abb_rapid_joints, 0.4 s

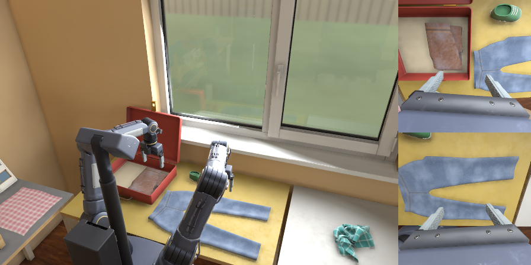R joints -6 15 4 92 -21 79 8, 440 -223 213, -1 0 -100, 13 -99 0, 101. L joints -14 26 2 79 -20 81 13, 492 165 216, 0 0 -100, -12 -99 0, 101. Torso joints 418. Base. Camera -674 -630 1245, 78 35 -52, 39 -92 -3
T_ROB_R: MoveAbsJ [-6.3,14.6,4.1,91.7,-21.0,78.5,7.7], vmax, fine, tool0;
T_ROB_R: g_MoveTo 101.0;
T_ROB_L: MoveAbsJ [-14.3,25.7,1.9,79.4,-20.3,81.4,13.2], vmax, fine, tool0;
T_ROB_L: g_MoveTo 101.0;
Set_torso [418.3];
Set_base [0.0,0.0,0.0];

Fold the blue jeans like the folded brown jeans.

T_ROB_R: MoveAbsJ [0.7,21.9,3.2,80.5,-21.9,79.4,-13.4], vmax, fine, tool0;
T_ROB_R: g_MoveTo 92.0;
T_ROB_L: MoveAbsJ [-16.1,31.7,4.7,75.2,-21.7,81.0,5.9], vmax, fine, tool0;
T_ROB_L: g_MoveTo 92.0;
Set_base [0.1,0.0,0.0];
